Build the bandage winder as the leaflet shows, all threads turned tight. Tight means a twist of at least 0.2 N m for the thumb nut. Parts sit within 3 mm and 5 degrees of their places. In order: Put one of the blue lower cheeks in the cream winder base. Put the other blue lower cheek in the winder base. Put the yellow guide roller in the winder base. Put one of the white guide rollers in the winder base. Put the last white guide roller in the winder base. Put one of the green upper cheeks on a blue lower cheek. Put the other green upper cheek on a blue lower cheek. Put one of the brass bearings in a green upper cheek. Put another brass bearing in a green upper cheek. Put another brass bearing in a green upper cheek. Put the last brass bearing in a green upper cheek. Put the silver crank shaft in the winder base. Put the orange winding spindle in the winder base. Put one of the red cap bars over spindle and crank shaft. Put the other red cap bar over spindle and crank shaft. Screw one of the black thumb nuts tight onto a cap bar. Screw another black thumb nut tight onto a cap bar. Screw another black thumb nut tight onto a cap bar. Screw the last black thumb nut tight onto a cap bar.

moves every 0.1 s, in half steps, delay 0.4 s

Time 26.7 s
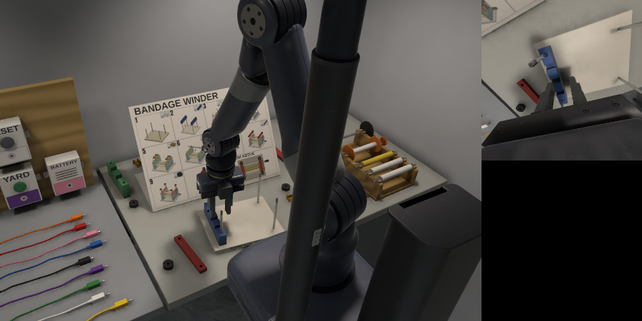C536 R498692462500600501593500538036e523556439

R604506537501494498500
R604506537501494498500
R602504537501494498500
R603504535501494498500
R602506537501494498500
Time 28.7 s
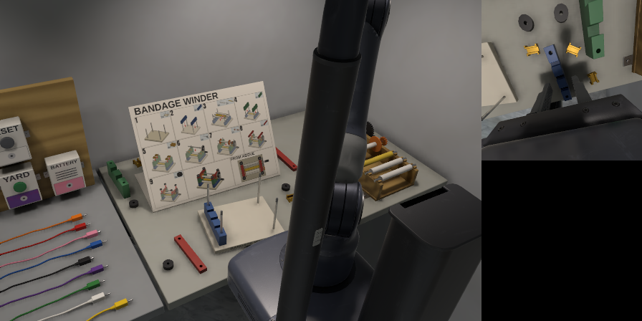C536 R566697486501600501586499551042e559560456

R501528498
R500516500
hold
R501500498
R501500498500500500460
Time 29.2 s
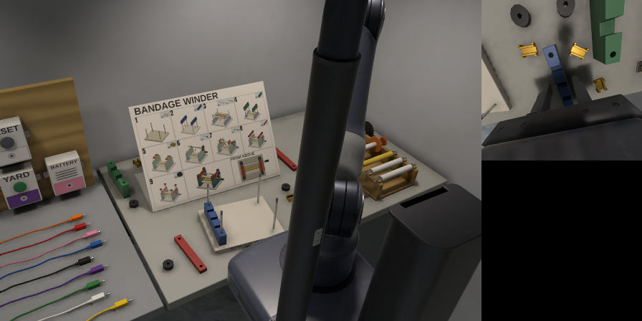C536 R565706486501600501585499553042e560565464

R501500498500500500460
R500498500500500500463
hold
hold
hold
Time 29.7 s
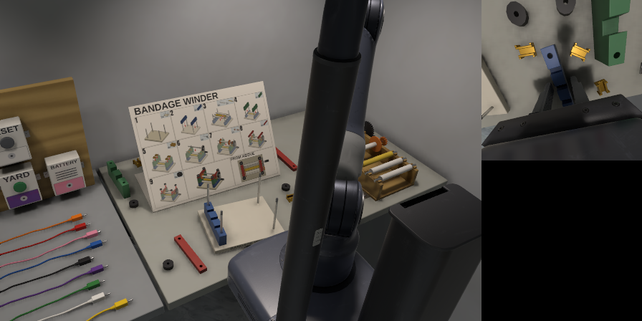C536 R565707486501600501585499553032e561567466

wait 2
R501482498
R496460498
R486432496500502500500
R475414492500504500500
R458410487500506500500
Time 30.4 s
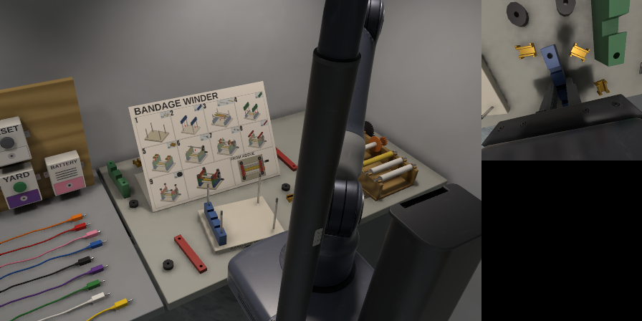C536 R565706486501600501585499553019e561566465

R439416481499510502500
R422430478499512502500
R413442474499512502500
R411454473499514502500
R415462475499514502500
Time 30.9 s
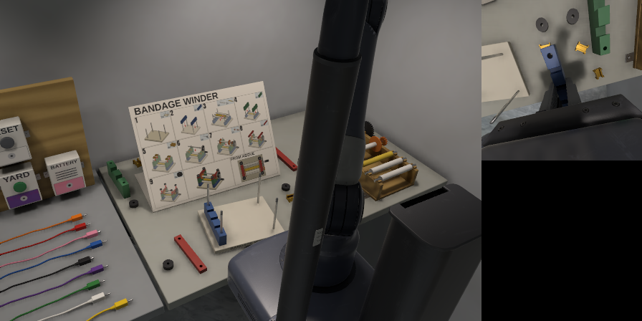C536 R558687484501600501587499549019e554555448

R432480480499510502500
R453494487499506502500
R478502495
R494502500500502500500
R500500500
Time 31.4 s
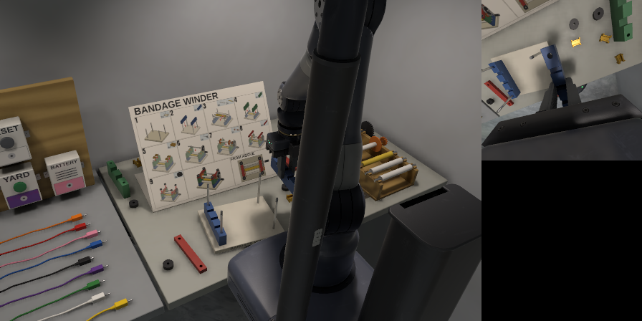C536 R534673477501600501592499538019e546548426

hold
R500500500
R493502497
R484504491
R479504489
R480504491
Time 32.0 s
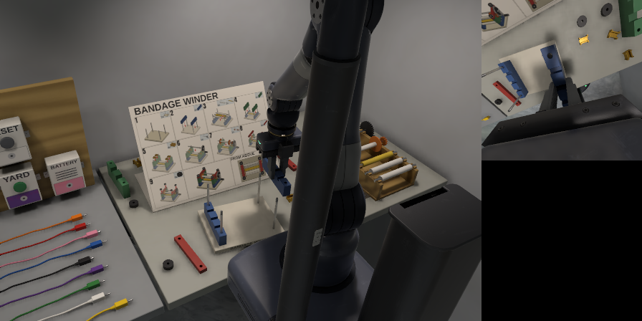C536 R531674476500600501593499536019e545548427

R489504495
R497506497
R499512497
R500516500
R500520500
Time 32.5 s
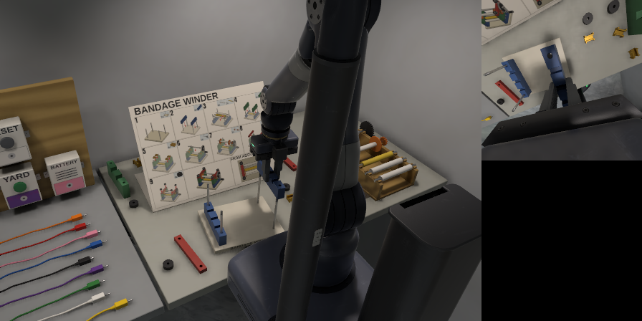C536 R526675474501600501593499536019e543549427

R503518499
R503510499
hold
hold
R500504500
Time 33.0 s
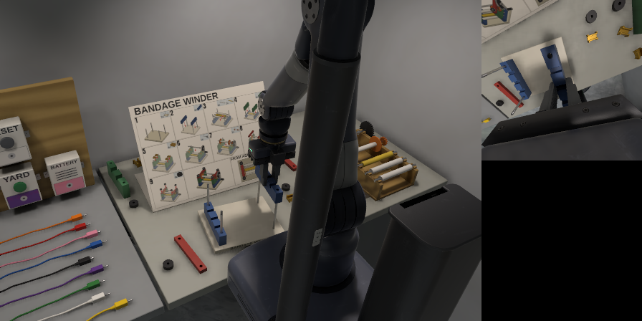C536 R526679474500600500593499536020e541550432

R497504501
R498502499
R499502497
R500502496
R502502496
R503504497
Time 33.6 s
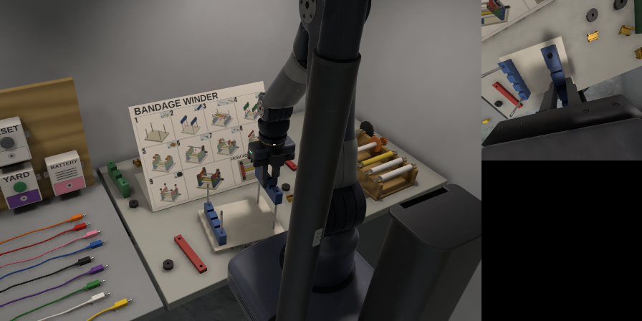C536 R526679474501600499593499537020e541550432

R505504498
R504504502
hold
R503502503
R500502504
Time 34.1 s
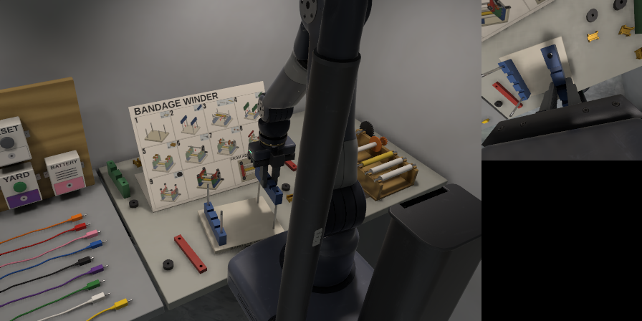C536 R526679474501600500593499536019e541550431

R498502499
R499502497
hold
hold
hold
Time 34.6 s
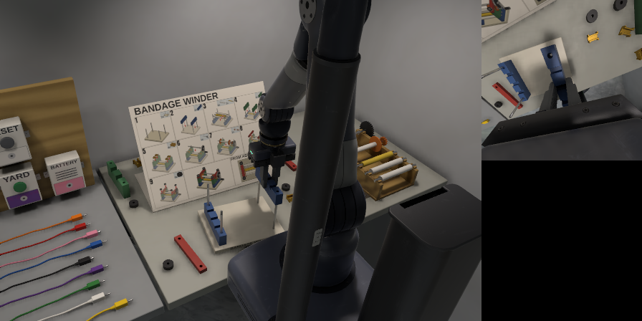C536 R526680474500600500593499536019e541550432

R501516498
R501534498
R500556500
R500572500
R500574500
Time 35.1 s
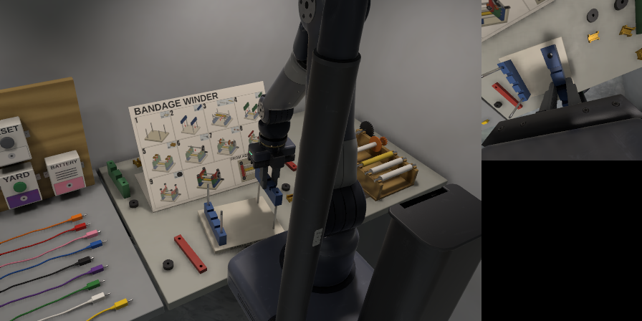C536 R526682474500600501593499537019e541550434

R501564498
R501548498
R501530498
R501514498
hold
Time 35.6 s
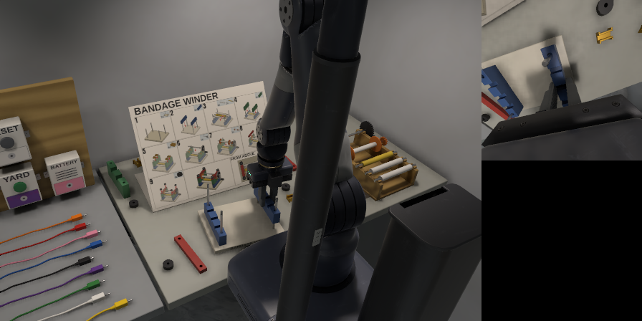C536 R526699474500600500593499537019e533560453

hold
R500502500500502500512
hold
hold
hold
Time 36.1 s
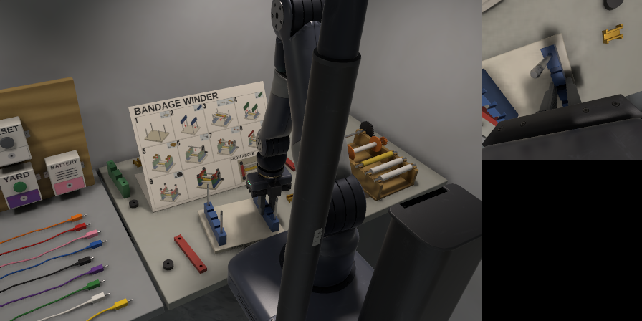C536 R526703474500600501593500537020e532562458

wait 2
R503480499
R506462502
R528454516500512500500
R553456533500524500497
R574466546500532500500
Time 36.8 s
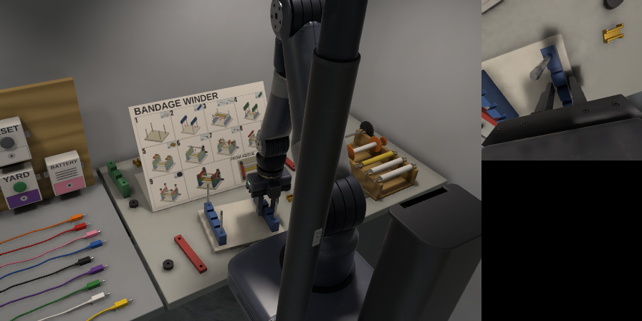C536 R526703474500600501593500536032e532562456

R588478555500538500500
R593484557500542500500
R593488557501542498500
R592488559499540497500
R592488559499542497500
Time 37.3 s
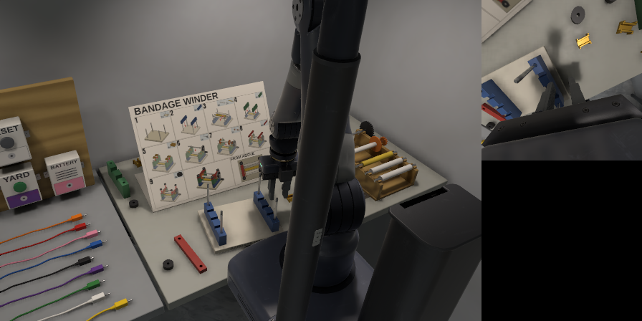C536 R538693482500600501598500518029e545556450

R591488558501542498500
R593488557501540498500
R595488558500540500500
R592488559500542500500
R591488558501542498500
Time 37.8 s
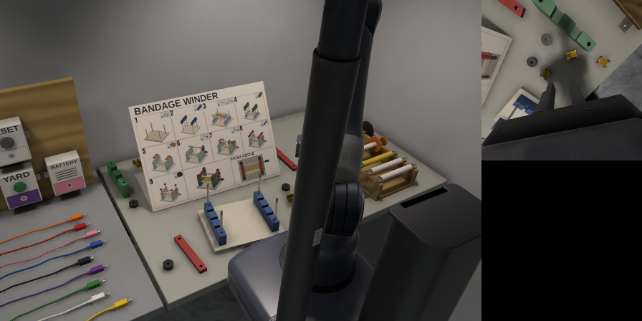C536 R563689497500600500598500479029e558559455

R589486557501540498500
R591486556501540498500
R591488556501540498500
R588492555500540500500
R580496551502536501500
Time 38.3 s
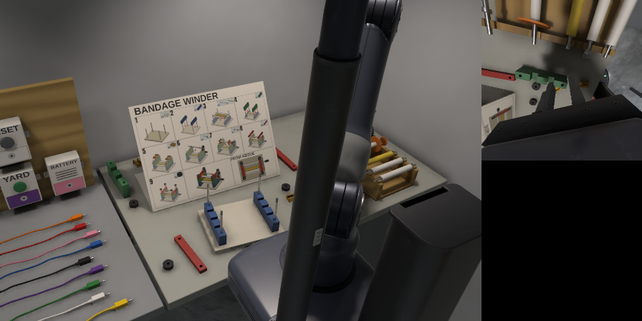C536 R589685513500600500582500443029e570565461

R562504539501528498500
R538510523501518498500
R518506510
hold
R498498499
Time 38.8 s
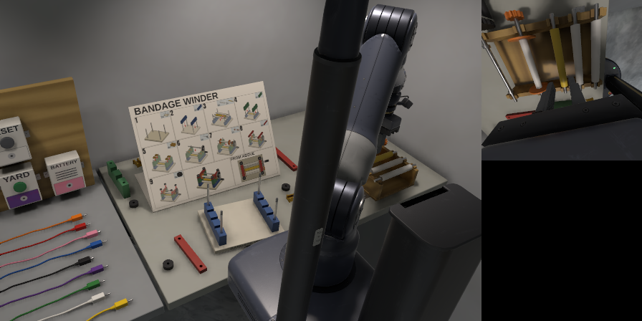C536 R610683527500600500559500419029e580574467

hold
hold
hold
hold
R497498497
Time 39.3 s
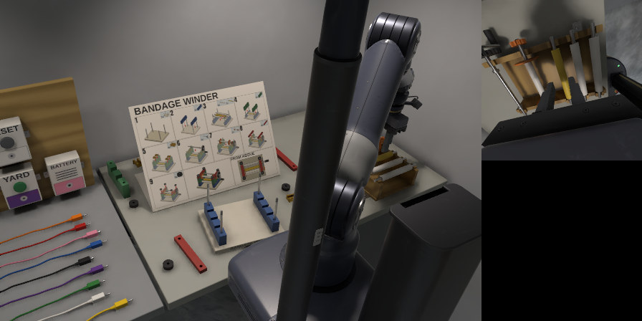C536 R616684530501600500552500415029e582578470

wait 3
R500514496500502500500
R499532493
R499542493
R500544496
R500540496
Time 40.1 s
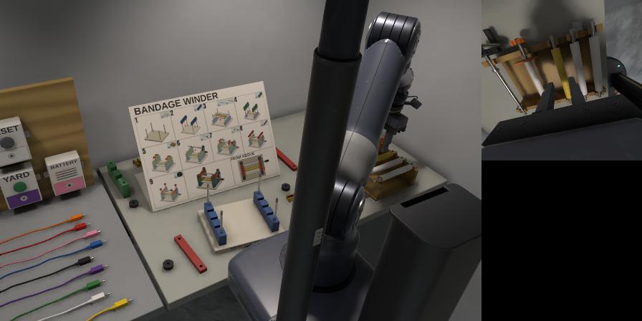C536 R615684530501600500552500415029e582578470

R499532497
R499518497
hold
hold
R500498500500502500471
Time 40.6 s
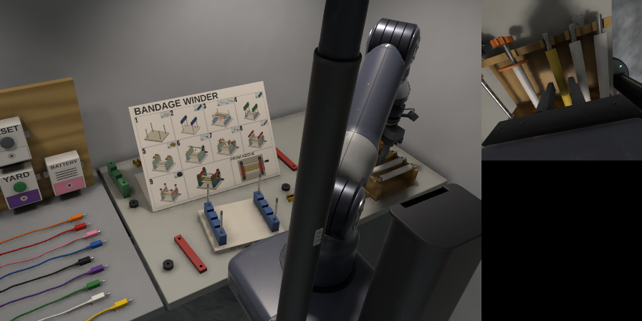C536 R615695529501600500552500414029e584582473

hold
hold
hold
hold
hold
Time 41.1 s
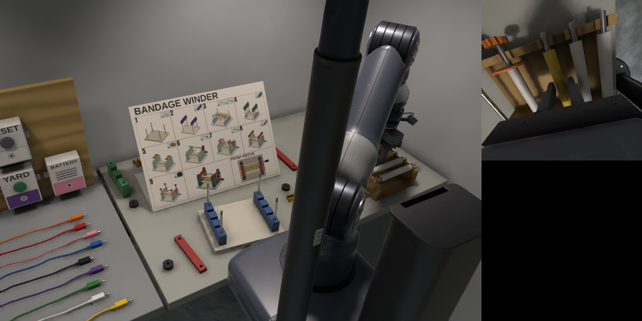C536 R615697529500600500551500414018e585583474

R495482496
R485468489
R457468473
R427480458500502500500
R409488448500504500500
R406494445500506500500
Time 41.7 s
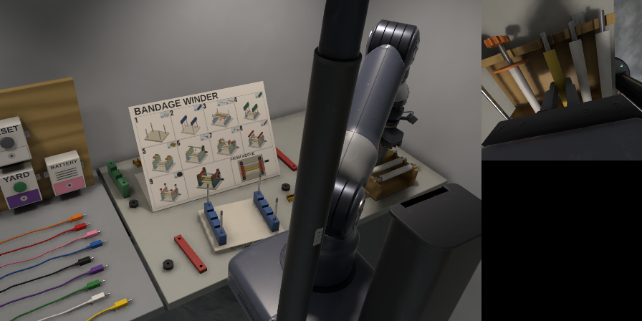C536 R614694528501600500551500414017e583581472

R406498445
R404500444500504500500
R404500444500504500500
R404500444499504502500
R404500444499504502500
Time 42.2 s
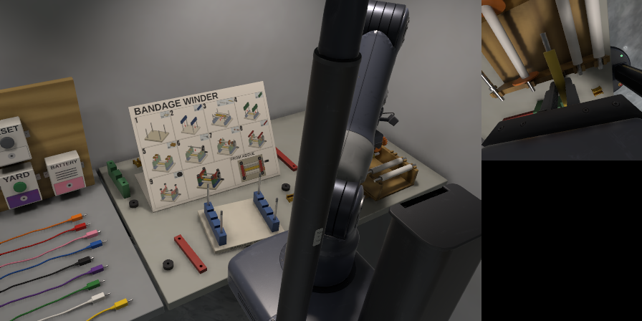C536 R594692516501600500548500412017e574571466

R404500444500504500500
R404500444500504500500
R406500445499504502500
R404500444499504502500
R406500445499504502500
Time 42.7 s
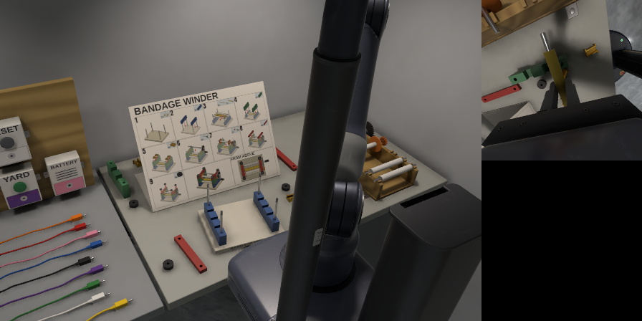C536 R565692500501600501545500411017e557561458

R404500444499504502500
R406500445500504500500
R403500446502504501500
R403502446501506503500
R409506448
